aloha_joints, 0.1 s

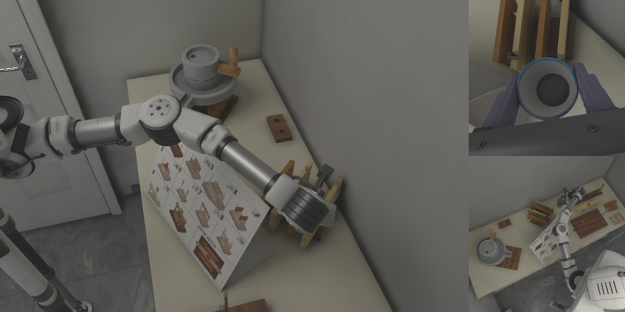R joints 33 102 99 57 108 105 -113, 672 -521 256, 52 28 -81, 48 -88 0, 59. Torso joints 686. Base. Camera 206 -776 1020, 45 48 -75, 73 -68 0
[0.582, 1.776, 1.730, 0.988, 1.883, 1.827, -1.979, 0.54, 0.686, 0.000, 0.000, 0.000]

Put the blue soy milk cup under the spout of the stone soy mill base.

[0.386, 1.835, 1.681, 1.231, 1.853, 1.810, -1.953, 0.50, 0.686, 0.000, 0.000, 0.000]
